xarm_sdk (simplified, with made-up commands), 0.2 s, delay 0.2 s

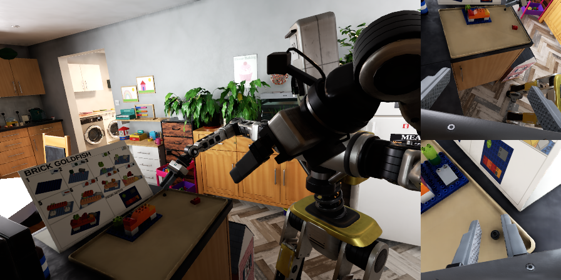R 417 -522 965, 78 5 -63, 6 -100 0, 29. L 457 171 1283, 1 -74 -68, -100 -5 3, 110. Base. Camera 703 417 1413, -49 -84 -25, -85 52 -7
right.set_servo_cartesian([416.7, -522.3, 965.1, -179.9, -51.1, 3.5])
right.set_gripper_position(227)
left.set_servo_cartesian([457.2, 171.3, 1282.9, 177.3, -47.5, -85.4])
left.set_gripper_position(850)
base.move(0.0, 0.0, 0.0)

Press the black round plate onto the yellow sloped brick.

right.set_servo_cartesian([417.6, -521.3, 957.8, -179.9, -51.0, 3.6])
left.set_servo_cartesian([457.2, 171.4, 1282.8, 177.3, -47.5, -85.4])
base.move(-0.1, -0.1, 0.0)
